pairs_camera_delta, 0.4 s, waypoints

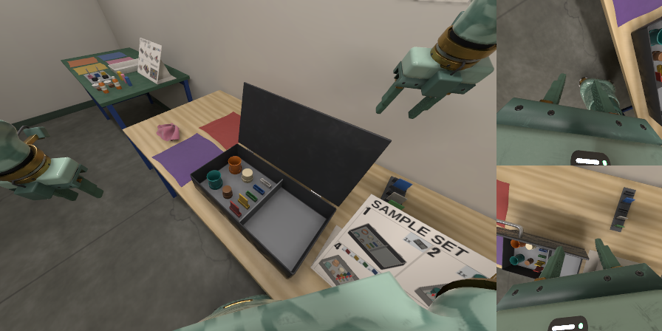R 345 -129 382, 8 41 91, 96 22 -18, 59. L -406 71 410, -2 53 85, 99 -10 8, 50. Base. Head -12 48. Camera 613, 0 -67 -74

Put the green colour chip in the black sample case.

R: position x=+148 y=+48 z=+37 rotation rx=-0.3 ry=+8.6 rz=+8.3 | L: position x=+0 y=+0 z=+0 rotation rx=+0.0 ry=-0.1 rz=+0.0
